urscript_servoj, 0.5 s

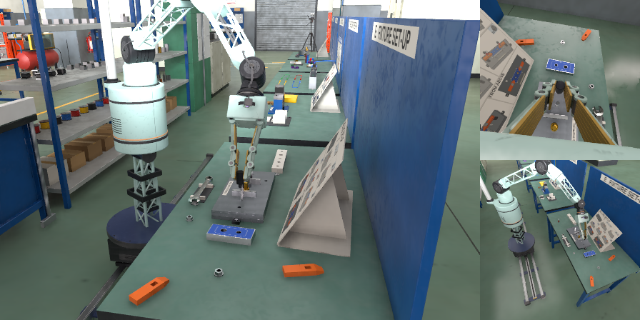R joints 100 61 73 -57 32 -87, -306 -1058 139, -51 -32 -80, -54 84 1, 23. Torso joints 220. Base. Camera -1095 -1820 586, 67 65 -35, 69 -72 0
servoj([1.7402, 1.0673, 1.2685, -0.9962, 0.5665, -1.5127])
rq_move(222)
set_torso([0.220])
set_base([0.000, 0.000, 0.0000])

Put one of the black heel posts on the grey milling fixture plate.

servoj([1.7443, 1.1384, 1.2515, -1.1326, 0.5364, -1.3706])
rq_move(227)
set_base([0.000, 0.000, 0.0003])
